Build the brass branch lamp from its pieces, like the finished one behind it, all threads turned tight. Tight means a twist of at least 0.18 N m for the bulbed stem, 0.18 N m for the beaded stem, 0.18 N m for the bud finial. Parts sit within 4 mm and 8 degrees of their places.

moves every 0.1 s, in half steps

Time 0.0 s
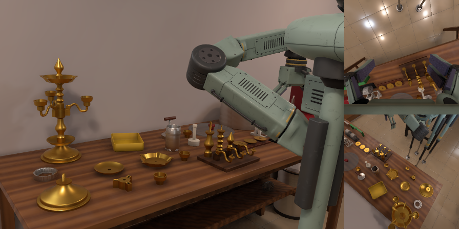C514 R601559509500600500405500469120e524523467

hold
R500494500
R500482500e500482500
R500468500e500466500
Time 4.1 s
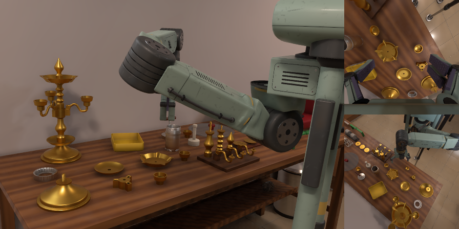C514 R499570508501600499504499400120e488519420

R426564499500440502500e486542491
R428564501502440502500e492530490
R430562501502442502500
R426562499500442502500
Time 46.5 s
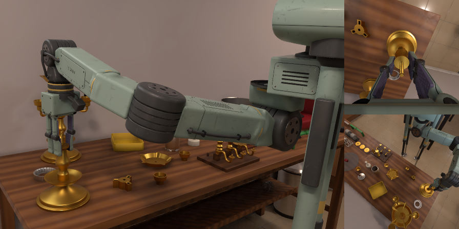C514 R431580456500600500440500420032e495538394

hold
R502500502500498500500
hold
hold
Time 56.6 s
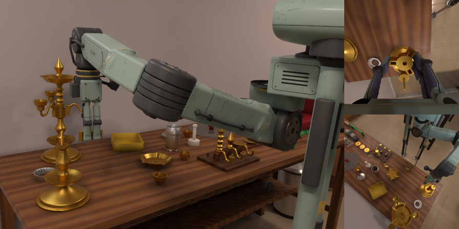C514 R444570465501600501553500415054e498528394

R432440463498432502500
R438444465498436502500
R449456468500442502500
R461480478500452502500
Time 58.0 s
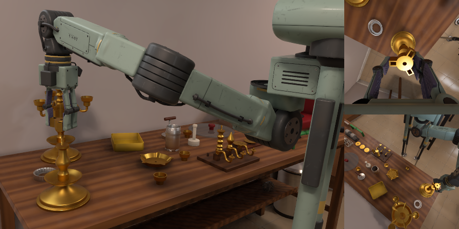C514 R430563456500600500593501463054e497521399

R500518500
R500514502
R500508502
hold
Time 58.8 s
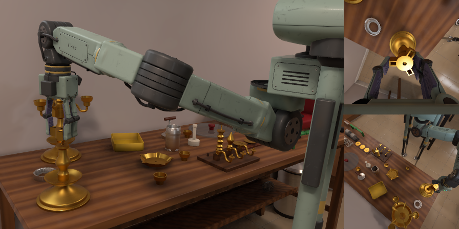C514 R430570456500600500593500464054e497524398

R500534500500500500512
R500518502
hold
hold
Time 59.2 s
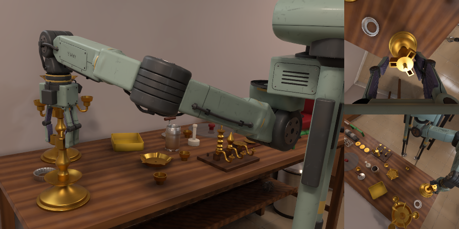C514 R430574457500600500593500464066e496526397

R500500498
hold
hold
hold
R500474500
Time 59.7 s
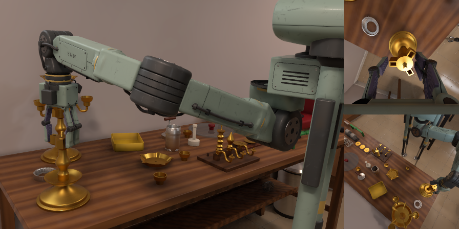C514 R430574456500600500593500464066e497526397

R500446500
R504430504
R510430506500498500464
R525450515500492500500
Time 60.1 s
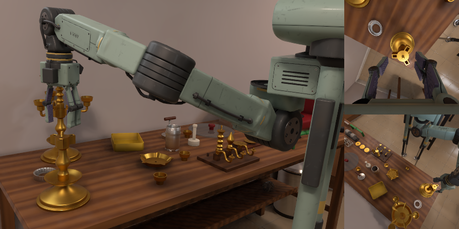C514 R431559457500600500594500465065e498520399

R541474524500488500500e518472497
R560502535502484500500
R576520545502480500500
R586528552502476498500e507516478
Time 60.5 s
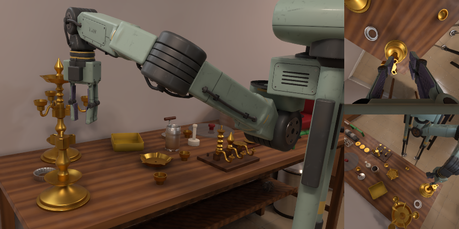C514 R445560465499600501597501478033e502516397

R591530554502474498500e501522482
R588532552502476498500e503512488
R590532552502476498500e494522492
R590530552504476498500e490522496
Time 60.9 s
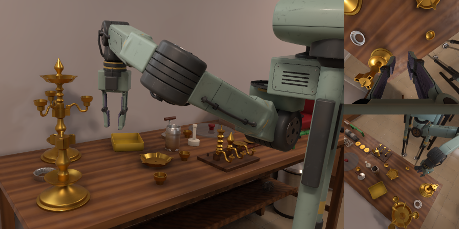C514 R465567477500600502600501496030e502520394

R591530554504474498500e492510504
R591530554502474498500e483516513
R589530554502476498500e477516519
R588530552504476498500e481504525
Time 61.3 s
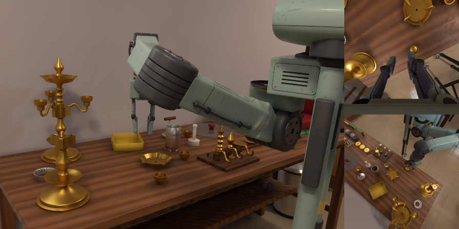C514 R484574488499600503599500515030e499522397

R588530552504476498500e471516533
R589530554502476498500e468510541
R591532554502476496500e464512554
R588530552502476498500e463514560
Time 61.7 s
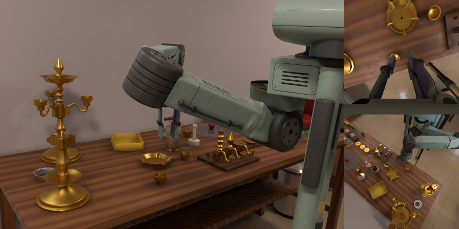C514 R504580500500600505594499533030e492524406

R591530554504476498500e469500567
R588528552502476498500e467500578
R590528552502478498500e466506592
R591528554502480498500e472500599
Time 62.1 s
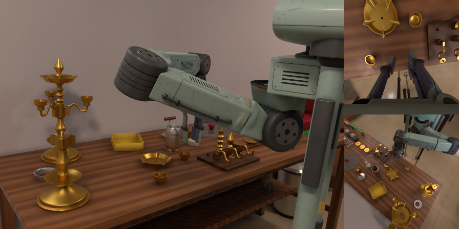C514 R524587511499600506588498548030e485524423

R589526554502482498500e475512607
R589524554502484498500e483510615
R586524552502486498500e497498614
R584522550504486498500e501514616
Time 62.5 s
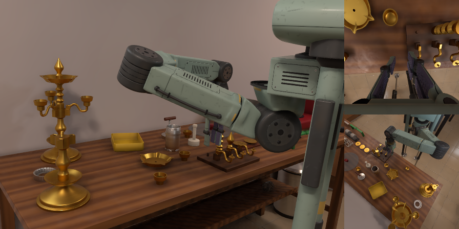C514 R543592523499600507581497558030e482525449

R574518545502488498500e505520604
R553514532502490498500e511508576
R533510519
R514504509
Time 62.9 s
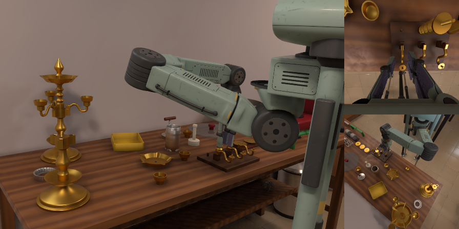C514 R554595529500600508578496563030e484527466

hold
hold
R500500498500498500500
hold
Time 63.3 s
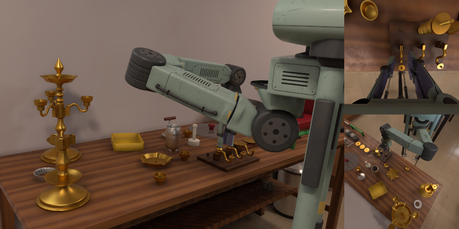C514 R554595529500600508577495563030e484527467

R500500500500500500500
hold
hold
R500514500500498500500
R500530502
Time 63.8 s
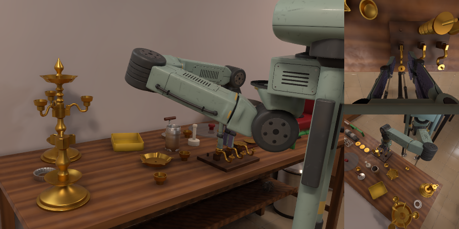C514 R554597529500600508577495564030e484527467

R500538502500498500500
R500540502
R500530502
R500520502
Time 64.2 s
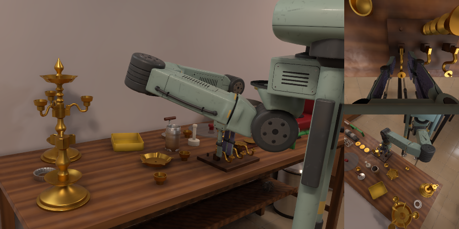C514 R554604529500600508576495564030e484530469

hold
hold
R500500500
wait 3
R498500500
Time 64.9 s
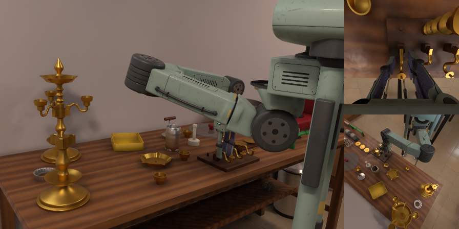C514 R554605529500600508576495564030e484530470

R496500500500498500470
hold
hold
hold
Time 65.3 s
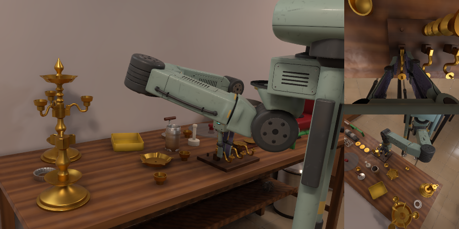C514 R553605529500600508576495565012e483530469

hold
hold
hold
hold
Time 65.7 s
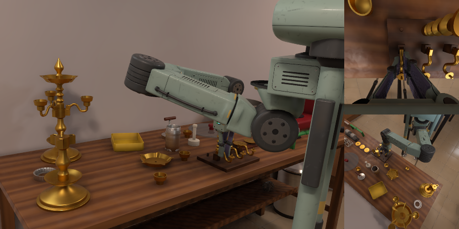C514 R554605530500600508576495565007e483530469

R500496500
R500472500500500500500
R498444498
R492424494500496500500
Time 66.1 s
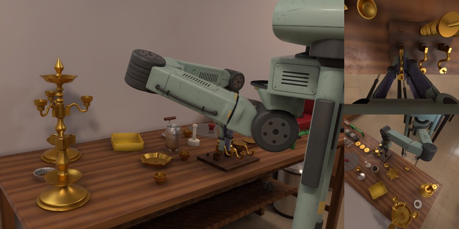C514 R553597529500600508576495565007e484528468

R481416489500492500500
R459428476498484498500
R434448463498474498500e488496410
R420462452498466498500e487508394
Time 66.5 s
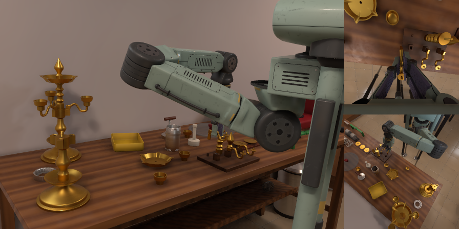C514 R542583523500600508565494576007e483523454

R411466446498464498500
R407466446498462498500
R407468446498462498500
R407468446498462500500
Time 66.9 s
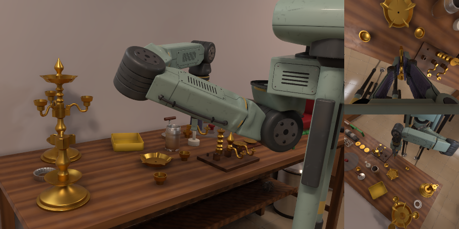C514 R523576511500600507541494591007e484525428

R407468446498462500500
R405466444498462500500
R407468446498462498500e527508427
R407468446498462500500e527506437
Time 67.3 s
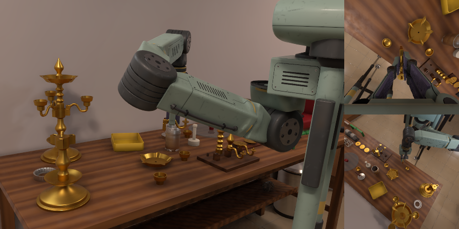C514 R502568499499600506514494599007e489526410

R405468444498460500500
R405466444500460500500
R410468448500462500500
R407468446498462500500
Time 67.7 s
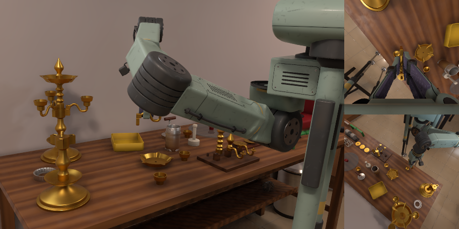C514 R482561487498600506484494599007e496526399

R407468446498462500500
R407470446498464500500
R405474446500464500500e510494490
R403486444500464500500e504500494
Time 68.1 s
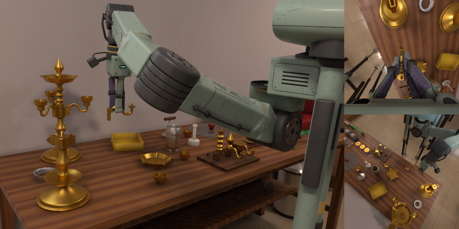C514 R462555475498600505458495591007e499523395

R403502444498466502500e500506496
R410516448498470502500e498508498
R422526455498476502500
R445526468500484502500
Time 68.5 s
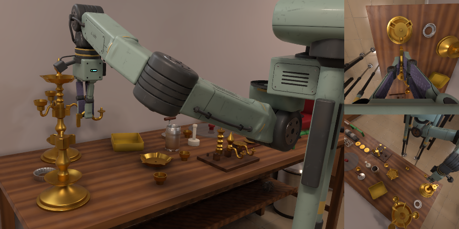C514 R444558465497600504440495580007e499525395

R465520482500490500500
R484510493
hold
hold
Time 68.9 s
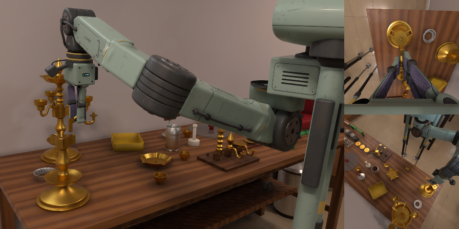C514 R441560463497600504438495578007e498526395

hold
hold
R500512502
R502524504
R502530502
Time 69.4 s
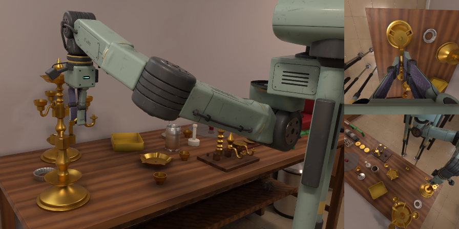C514 R441563463497600504438495578007e498527394

R500530500
R500526500
R500520500
R500510500
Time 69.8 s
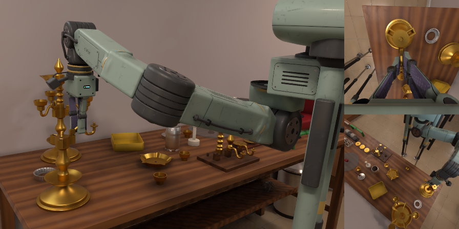C514 R441569463497600504438495578007e498530393

hold
hold
R500500500500500500515
hold
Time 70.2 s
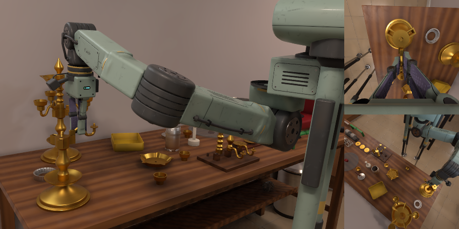C514 R441569463497600504438495578009e498530393

hold
hold
hold
hold
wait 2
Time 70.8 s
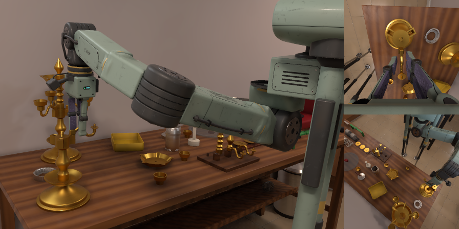C514 R441569463497600504438495578022e498530393

R500474500
R500448500500500500508
R508436504500502502500
R516444509500506500500
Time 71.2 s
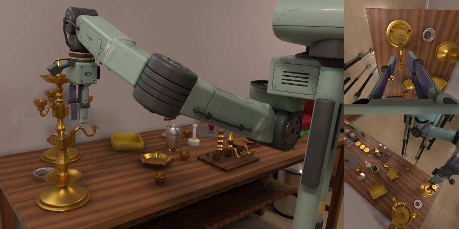C514 R442558464496600504439495579030e498526395

R533466521500514500500
R549492532500520500500
R568514541500526500500
R580526548500532500500e496518494
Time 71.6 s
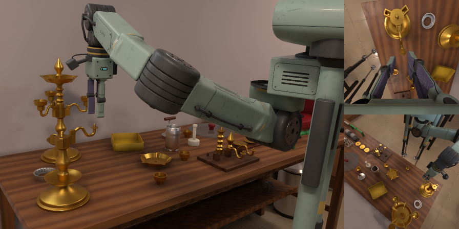C514 R454557471497600504453495588030e499524395

R589532554500534500500e492520498
R589534556500534500500e488518505
R587532554500536500500
R589532554500536500500
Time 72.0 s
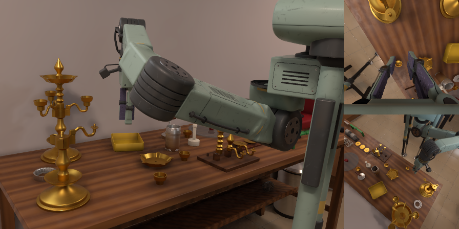C514 R474564483497600505478495597030e497527395

R586532552500534500500
R586532552502534500500
R589532556502536498500
R589530554500534498500
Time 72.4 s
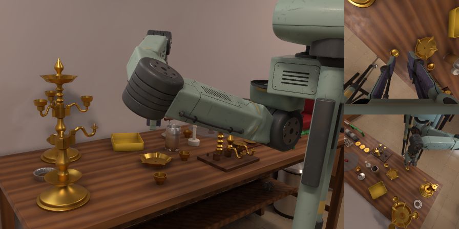C514 R493571495498600505504495600030e493529402

R589532554500536500500e468508555
R587532554502534500500
R589532554502534500500
R589532554502534500500
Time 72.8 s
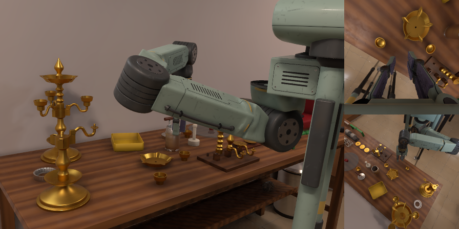C514 R512578506498600506530495595030e486529415

R587532554502534500500
R587530554500534502500
R587528554500532502500e483496605
R587528554502530500500
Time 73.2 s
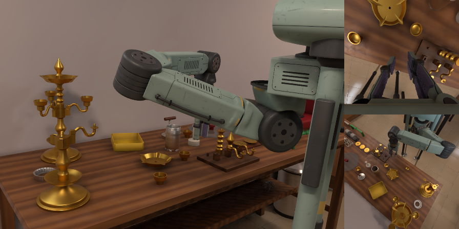C514 R531585518498600506553496585030e482527437

R587528554502526500500
R589526554502524500500
R589524554502524500500
R589524554502522500500
